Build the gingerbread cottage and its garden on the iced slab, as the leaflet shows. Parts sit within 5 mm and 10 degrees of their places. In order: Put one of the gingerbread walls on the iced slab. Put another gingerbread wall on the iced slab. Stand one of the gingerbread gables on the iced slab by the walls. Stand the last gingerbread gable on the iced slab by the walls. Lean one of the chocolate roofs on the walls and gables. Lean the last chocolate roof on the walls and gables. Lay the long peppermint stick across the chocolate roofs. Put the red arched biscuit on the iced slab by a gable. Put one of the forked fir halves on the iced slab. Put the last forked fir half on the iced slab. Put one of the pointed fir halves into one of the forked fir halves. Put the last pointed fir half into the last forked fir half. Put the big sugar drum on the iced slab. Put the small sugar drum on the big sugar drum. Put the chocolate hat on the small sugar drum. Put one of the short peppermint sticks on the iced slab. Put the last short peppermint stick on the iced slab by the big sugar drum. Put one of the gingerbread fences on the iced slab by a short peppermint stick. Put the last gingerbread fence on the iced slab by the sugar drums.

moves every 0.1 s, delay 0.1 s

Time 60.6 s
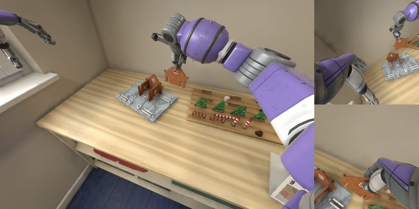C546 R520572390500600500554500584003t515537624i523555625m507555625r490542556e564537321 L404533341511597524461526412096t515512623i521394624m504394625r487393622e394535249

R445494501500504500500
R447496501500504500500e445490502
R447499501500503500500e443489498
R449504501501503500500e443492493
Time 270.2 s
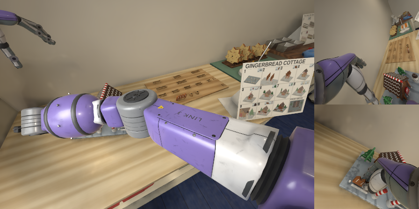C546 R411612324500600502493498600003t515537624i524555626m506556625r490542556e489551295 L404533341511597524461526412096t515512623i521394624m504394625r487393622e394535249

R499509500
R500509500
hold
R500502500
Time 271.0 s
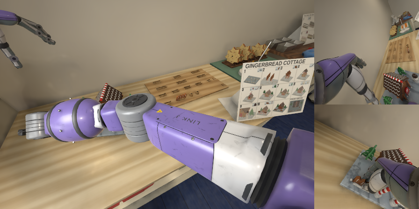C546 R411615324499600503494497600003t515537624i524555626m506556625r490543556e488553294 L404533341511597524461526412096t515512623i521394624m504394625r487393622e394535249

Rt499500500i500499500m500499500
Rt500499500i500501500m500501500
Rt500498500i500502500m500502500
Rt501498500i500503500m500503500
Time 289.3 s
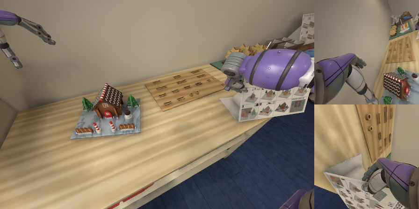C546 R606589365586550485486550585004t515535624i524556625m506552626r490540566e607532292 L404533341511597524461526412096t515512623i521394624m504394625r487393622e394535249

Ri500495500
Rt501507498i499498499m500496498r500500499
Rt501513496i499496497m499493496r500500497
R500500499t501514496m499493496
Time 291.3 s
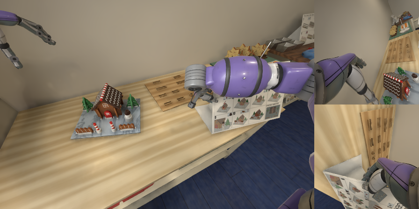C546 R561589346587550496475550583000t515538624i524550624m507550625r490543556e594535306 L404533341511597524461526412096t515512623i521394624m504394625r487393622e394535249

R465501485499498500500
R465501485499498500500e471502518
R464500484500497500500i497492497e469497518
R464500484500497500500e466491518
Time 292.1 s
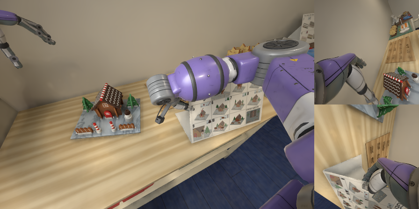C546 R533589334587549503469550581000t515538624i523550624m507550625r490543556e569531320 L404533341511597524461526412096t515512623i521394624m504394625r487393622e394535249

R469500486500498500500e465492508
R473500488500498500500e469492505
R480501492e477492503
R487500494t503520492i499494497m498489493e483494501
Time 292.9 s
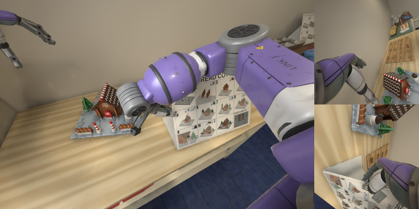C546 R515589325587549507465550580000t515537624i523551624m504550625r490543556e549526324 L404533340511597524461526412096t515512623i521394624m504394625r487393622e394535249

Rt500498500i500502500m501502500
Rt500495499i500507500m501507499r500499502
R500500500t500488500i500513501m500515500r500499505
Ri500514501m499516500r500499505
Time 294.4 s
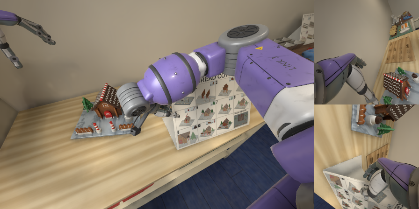C546 R515589325587549507465550579030t515524624i524569625m507570625r490540566e549526324 L404533341511597524461526412096t515512623i521394624m504394625r487393622e394535249

R472481498500499500500e470473497
R471476498t500497500i500503500m500503500e470465494
R473467499t500493500i500507500m500507500e472456489 Le500499501
R479464498e477454485
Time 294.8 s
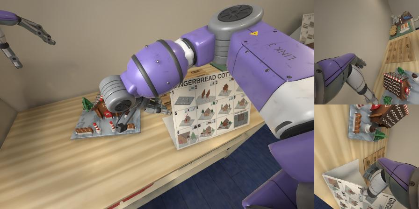C546 R505582325587549508465550579031t515524624i524569625m507570625r490540566e538516322 L404533341511597524461526412096t515512623i521394624m504394625r487393622e394535249

R485467499e486459485
R491477499e491472488
R496488500e496485493
R498496500e498494497
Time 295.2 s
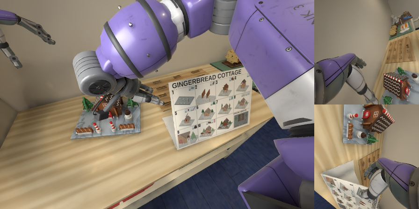C546 R498569324587549508465550579043t515518624i524576625m507576625r490540566e531499317 L404533341511597524461526412096t515512623i521394624m504394625r487393622e394535249

hold
hold
hold
hold
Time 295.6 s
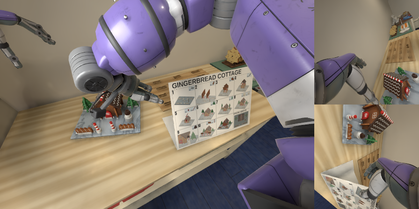C546 R497568324587549507465550579043t515518624i524576625m507577625r490540566e530497316 L404533341511597524461526412096t515512623i521394624m504394625r487393622e394535249

hold
hold
hold
hold
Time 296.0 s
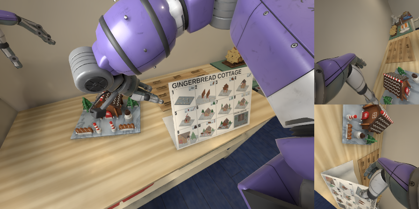C546 R497568324587549507465550579043t515518624i524576625m507577625r490540566e530498316 L404533341511597524461526412096t515512623i521394624m504394625r487393622e394535249

hold
hold
hold
hold
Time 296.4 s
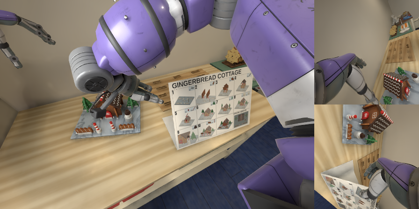C546 R497568324587549507465550579043t515518624i524576625m507577625r490540566e530498316 L404533341511597524461526412096t515512623i521394624m504394625r487393622e394535249

done
